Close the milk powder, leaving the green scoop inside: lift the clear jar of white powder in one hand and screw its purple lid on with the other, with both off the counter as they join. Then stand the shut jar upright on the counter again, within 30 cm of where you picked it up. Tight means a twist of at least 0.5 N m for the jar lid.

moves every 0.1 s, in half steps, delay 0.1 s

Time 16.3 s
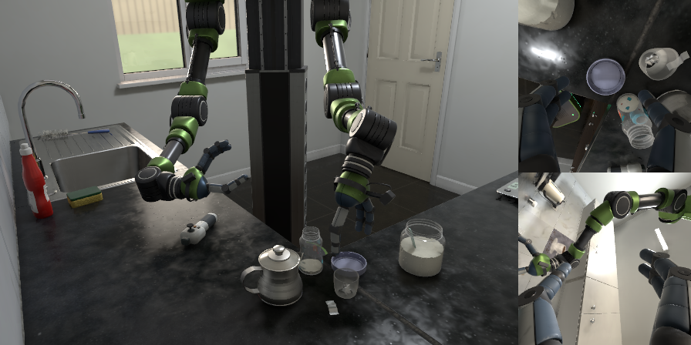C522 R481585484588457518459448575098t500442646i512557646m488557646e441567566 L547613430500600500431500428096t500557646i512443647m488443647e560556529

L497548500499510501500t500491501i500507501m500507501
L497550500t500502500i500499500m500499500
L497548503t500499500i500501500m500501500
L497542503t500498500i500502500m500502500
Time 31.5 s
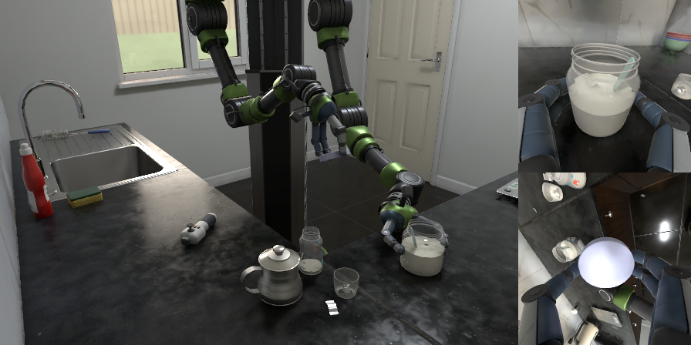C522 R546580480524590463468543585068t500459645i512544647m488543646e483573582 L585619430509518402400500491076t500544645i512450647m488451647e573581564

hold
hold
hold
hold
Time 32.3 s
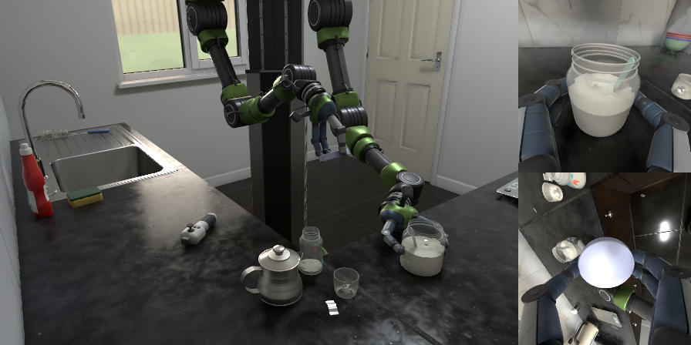C522 R546580480524590463468543585068t500459645i512544647m488543646e483573582 L585619430509518402400500491076t500544645i512450647m488451647e573581564

hold
hold
hold
hold
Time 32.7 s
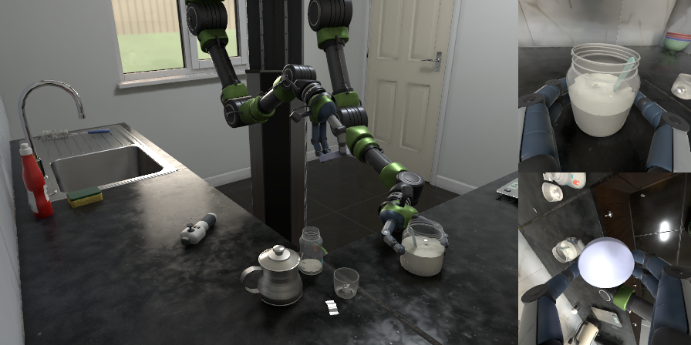C522 R546580480524590463468543585068t500459645i512544647m488543646e483573582 L585619430509518402400500491076t500544645i512450647m488451647e573581564

hold
hold
hold
hold
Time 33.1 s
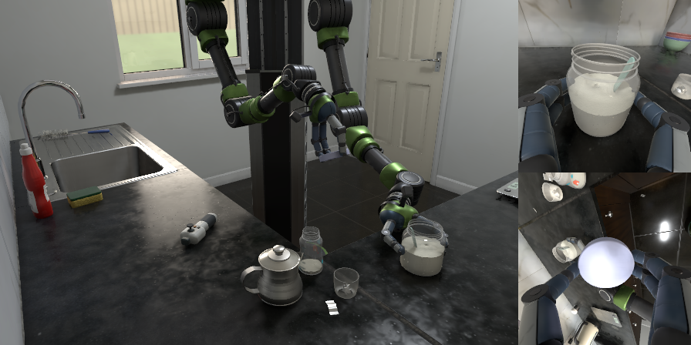C522 R546580480524590463468543585068t500459645i512544647m488543646e483573582 L585619430509518402400500491076t500544645i512450647m488451647e573581564

hold
hold
hold
hold
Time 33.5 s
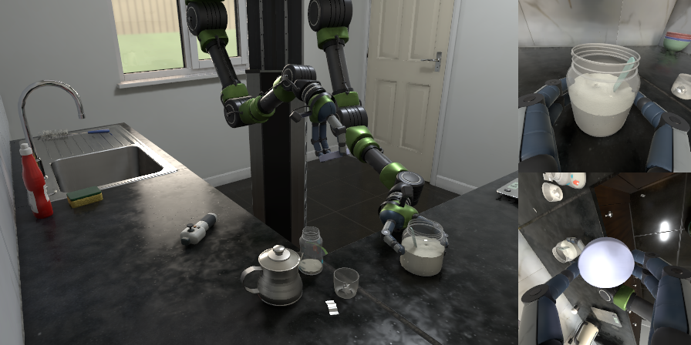C522 R546580480524590463468543585068t500459645i512544647m488543646e483573582 L585619430509518402400500491076t500544645i512450647m488451647e573581564

hold
hold
hold
hold
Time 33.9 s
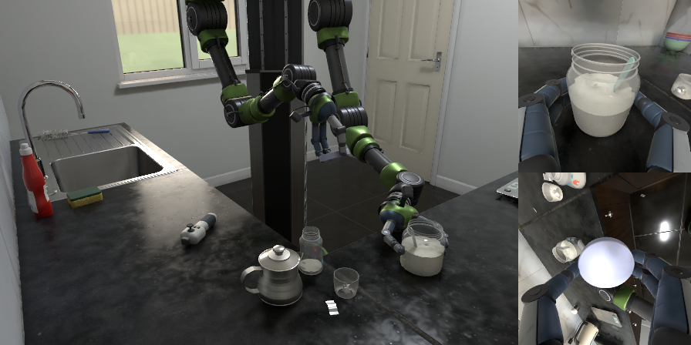C522 R546580480524590463468543585068t500459645i512544647m488543646e483573582 L585619430509518402400500491076t500544645i512450647m488451647e573581564

hold
hold
L499494501
R497490503 L499482501
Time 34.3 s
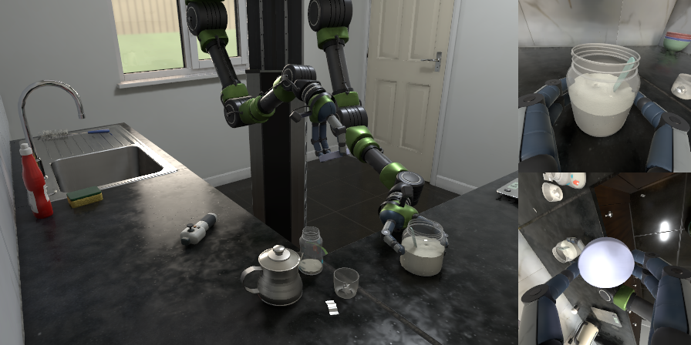C522 R546580480524590463468543585068t500459645i512544647m488543646e483573582 L585619430509518402400500491076t500544645i512450647m488451647e573581564

R500480503503500500500 L499466504499500499500
R500470503506498500500 L492454512494502495500
R501464501506498500500 L486448522488504492500
R504460501508498499500 L471450539481506488500
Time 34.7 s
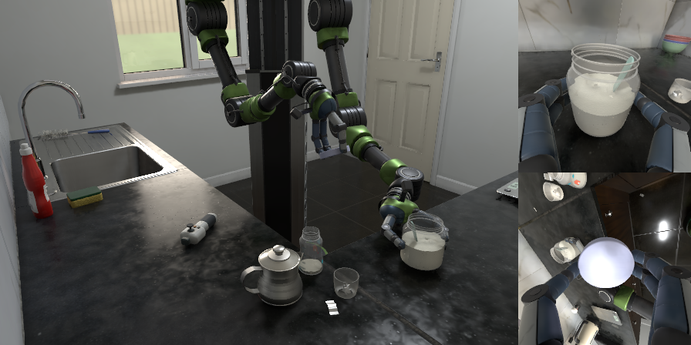C522 R546577480524591465468541585068t500459645i512544647m488543646e484571580 L584614431508515402400501492076t500544645i512450647m488451647e572582567

R507458498511498499500 L459454555476506484500
R511474491513496501500 L448464571473508482500
R515494486516496500500 L441472581473508482500
R516516482513496501500 L436478587476508482500
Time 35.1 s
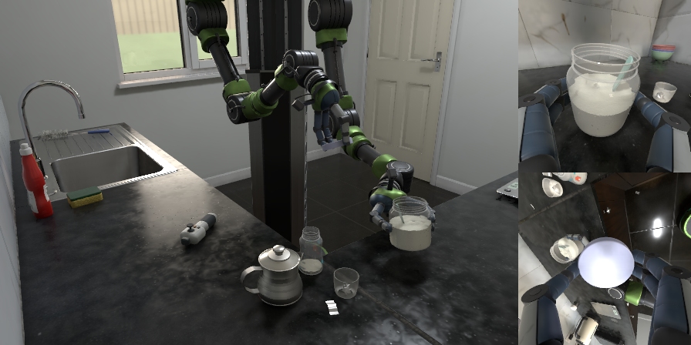C522 R548573479525593472466536587068t500459645i512544647m488543646e487567575 L578608440505502400401509495076t500544645i512450647m488451647e568586578

R516528482508496499500 L436484590478508483500
R513534485506498500500 L435486592479508484500
R511536488 L435488592479508484500
R509534490 L436490590482508484500
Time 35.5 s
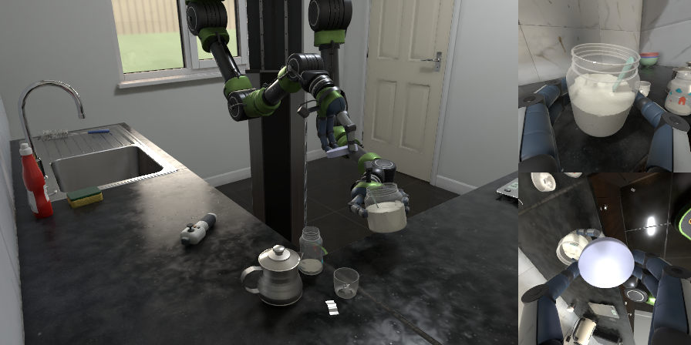C522 R550577476525594476465532588068t500459645i512544647m488543646e488565572 L569606452501492400401517497076t500544645i512450647m488451647e565588589

R508532488 L440492586484508485500
R506528490 L446492576485506487500
R505526491 L457494561488506489500
R505522491 L471496541
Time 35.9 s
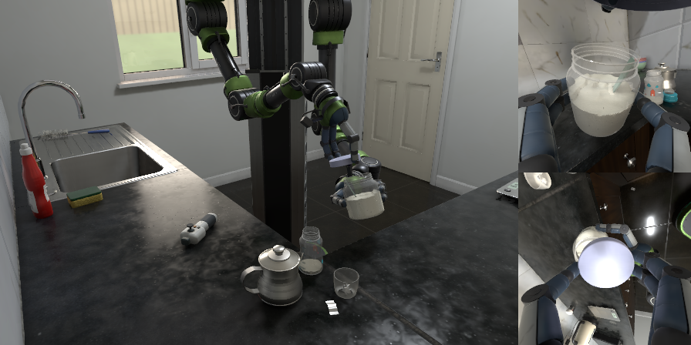C522 R552583474525594477465531588068t500459645i512544647m488543646e488564572 L559605466496483402403525499076t500544645i512450647m488451647e561589604

R504518493
R503512497
hold
hold
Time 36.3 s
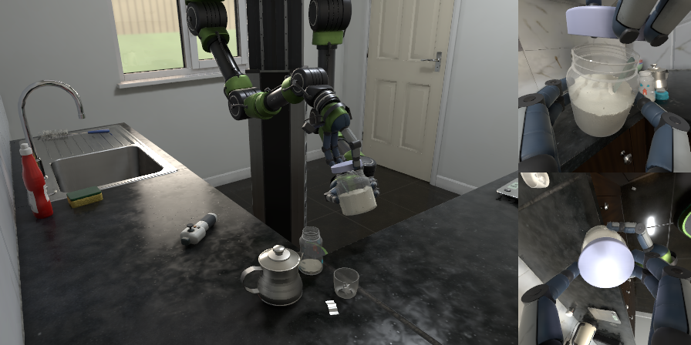C522 R553585473525594476465531588068t500459645i512544647m488543646e488564571 L557605469495481402403526500076t500544645i512450647m488451647e561589606

hold
hold
hold
hold
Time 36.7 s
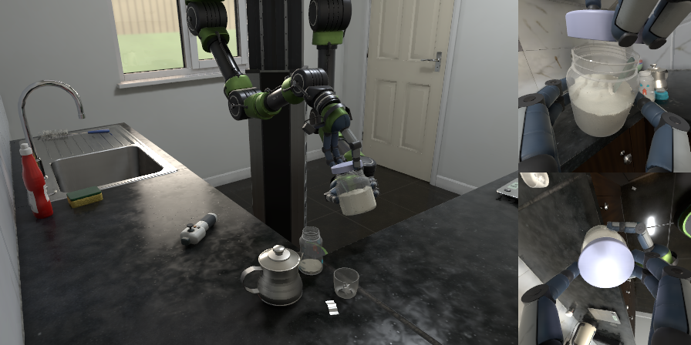C522 R553585473525594476465531588068t500459645i512544647m488543646e488564571 L557605469495481402403526500076t500544645i512450647m488451647e561589606

hold
R500504500501498499500
R503510497
R504512498
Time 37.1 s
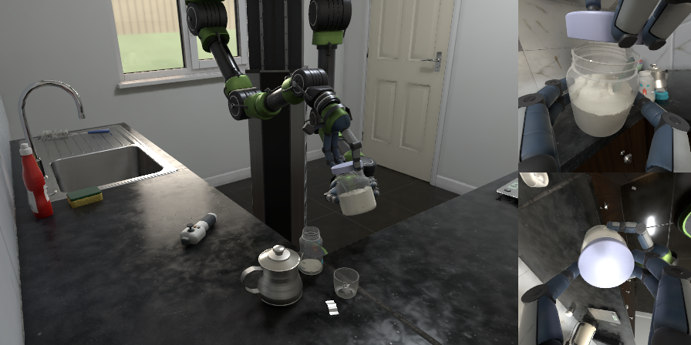C522 R553586473525594477465531588068t500459645i512544647m488543646e488564571 L557605469495481402403526500076t500544645i512450647m488451647e561589606

R504510501
R503506505
R501506508
R499504510497500500500
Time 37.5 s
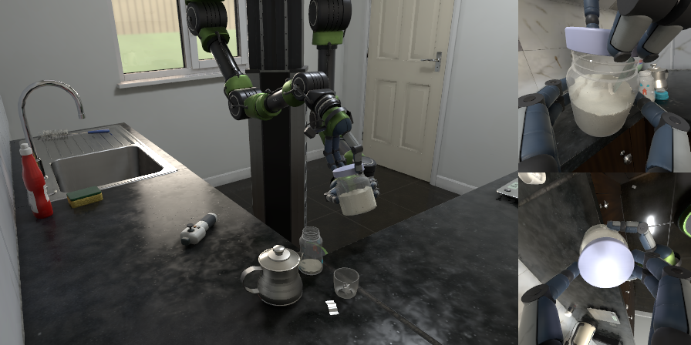C522 R554588473526594477465531588068t500459645i512544647m488543646e488564571 L557605469495481402403526500076t500544645i512450647m488451647e561589606

R499502510493502499500
R499502510487504499500
R501504508484504500500
R499506504482506500500
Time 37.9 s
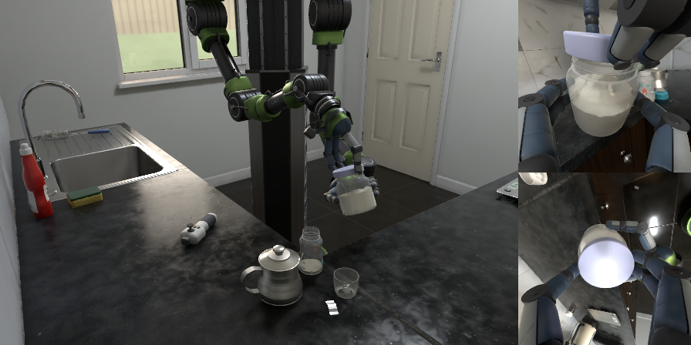C522 R554589474525593472466536587068t500459645i512544647m488543646e488566574 L557605469495481402403526500076t500544645i512450647m488451647e561589606

R500506500482504500500 L499496501
R500506497
R501506496492502501500
R501504496
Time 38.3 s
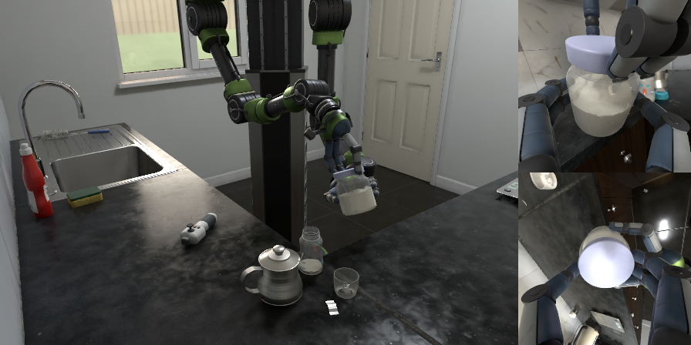C522 R554590473525590465468542585068t500459645i512544647m488543646e487568577 L557605469495481402403526500076t500544645i512450647m488451647e561589606

R500504497
hold
R499502499
hold
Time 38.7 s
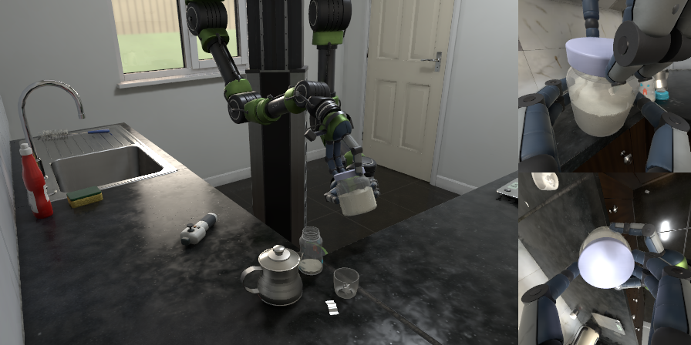C522 R554590472524590464468542585068t500459645i512544647m488543646e487568577 L557605468495481402403526500076t500544645i512450647m488451647e561589606

hold
hold
hold
R499500501499500499500
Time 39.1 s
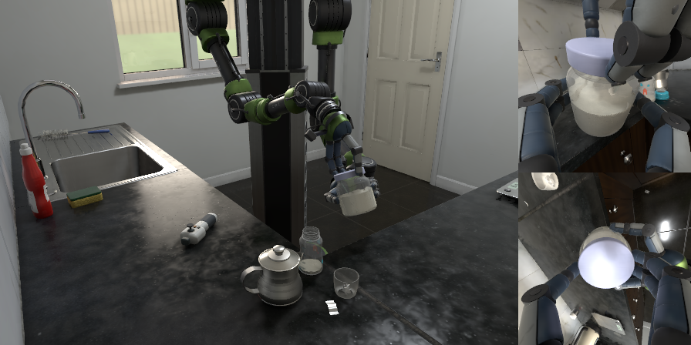C522 R554590472524590464468542585068t500459645i512544647m488543646e488568577 L557605468495481402403526500076t500544645i512450647m488451647e561589606

hold
hold
hold
hold
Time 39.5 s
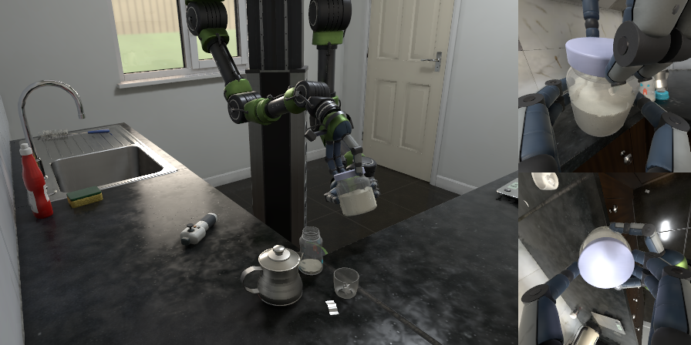C522 R555590472525590464468543585068t500459645i512544647m488543646e487568577 L557605468495481402403526500076t500544645i512450647m488451647e561589606

hold
hold
hold
hold
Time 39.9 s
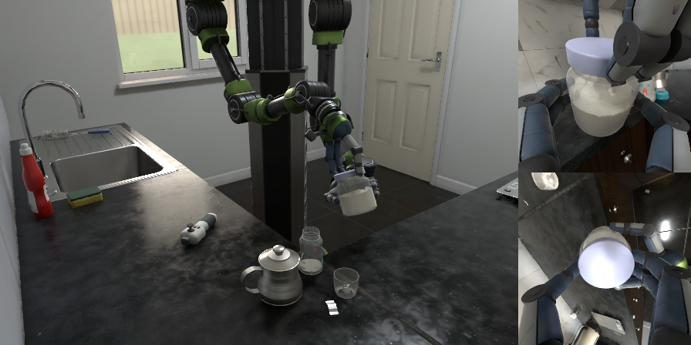C522 R555590472525590464468543585068t500459645i512544647m488543646e487568577 L557605468495481402403526500076t500544645i512450647m488451647e561589606

hold
hold
hold
hold
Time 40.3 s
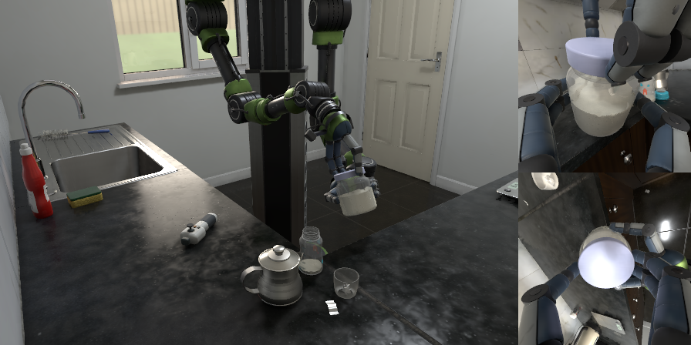C522 R555590472525590464468543585068t500459645i512544647m488543646e487568577 L557605468495481402403526500076t500544645i512450647m488451647e561589606

hold
hold
hold
hold
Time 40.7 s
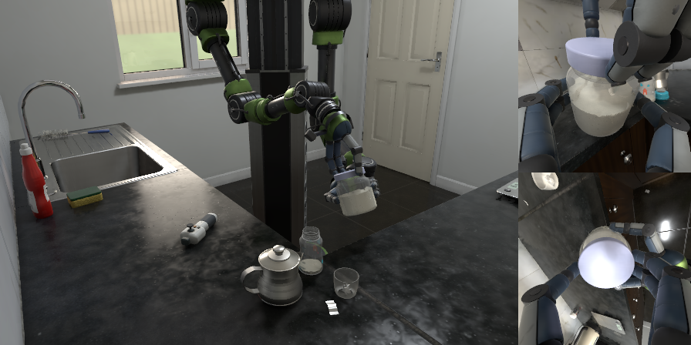C522 R555590472525590464468543585068t500459645i512544647m488543646e487568577 L557605468495481402403526500076t500544645i512450647m488451647e561589606

hold
hold
R497500500502512494500
R497500500506526490500
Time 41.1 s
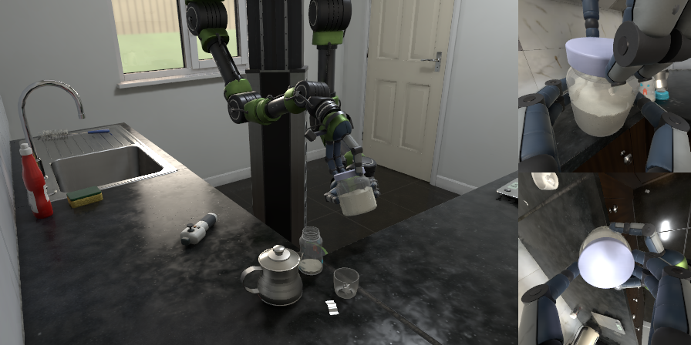C522 R554590472525590464469542585068t500459645i512544647m488543646e487568577 L557605468495481402403526500076t500544645i512450647m488451647e561589606

R497500500510544482500
R497502500516558476500
R497502500519576469500
R497502500523590465500
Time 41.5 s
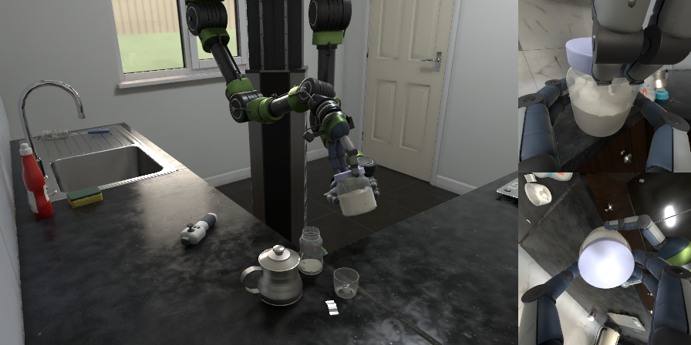C522 R554590472525590465497537593068t500459645i512544647m488543646e490567576 L557605468495482402403526500076t500544645i512450647m488451647e561589606

R497502500525602460500
R497502500527608457500
R497502500527612457500
R494502500528614456500
